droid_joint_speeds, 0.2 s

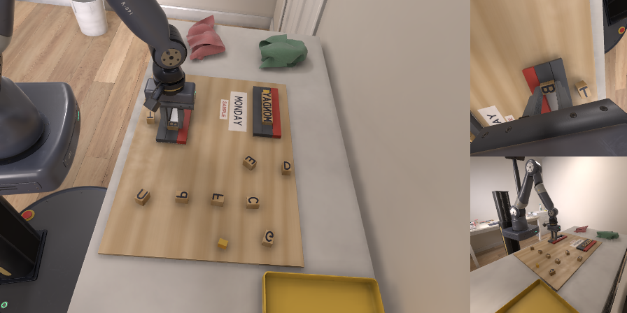R joints -12 40 111 0 28 112, 402 77 41, 1 0 -100, -98 18 0, 27. Torso joints 521. Camera 414 -495 647, 17 59 -79, 98 -15 10

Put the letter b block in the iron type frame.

[0.00, 0.02, 0.00, 0.00, -0.02, 0.00, 0.65, 0.000]
